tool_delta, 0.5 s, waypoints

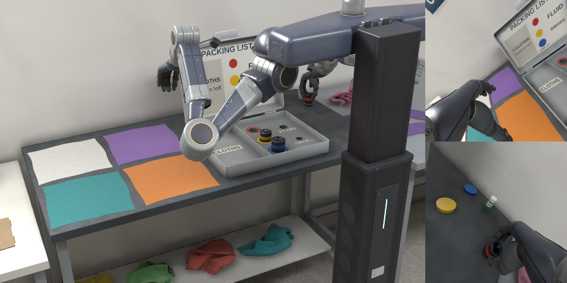R 370 882 2142, 0 100 0, -58 -1 82, 26, tips 15 27 124, 24 68 126, 6 68 125, -10 40 58, -21 40 53. L -124 631 1586, 0 100 0, 43 0 -90, 96, tips 15 12 123, 21 -106 124, 4 -106 125, -13 -107 122, -28 -104 102. Base. Camera 924, -2 45 89, 100 3 0

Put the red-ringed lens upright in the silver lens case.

R501499483500500500485t502519495i498489497m499490497r499502498l500502497 L500500500
